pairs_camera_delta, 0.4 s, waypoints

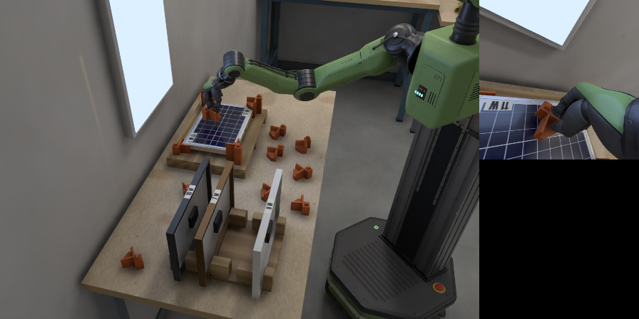R -89 -185 1532, 6 80 60, -68 -40 61, 2, tips 15 38 124, 25 54 126, 6 55 125, -10 43 55. Base. Camera 972, 0 -77 -64

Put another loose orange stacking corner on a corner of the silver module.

position x=+0 y=+0 z=+2 rotation rx=+0.4 ry=+0.2 rz=-0.1 grip=-2 thumb thumb_x=+3 thumb_y=+21 thumb_z=-8 index index_x=-3 index_y=-11 index_z=-5 middle middle_x=-1 middle_y=-10 middle_z=-5 ring ring_x=+0 ring_y=+0 ring_z=+0 | base forward=+26 left=+1 turn_left=+2.6
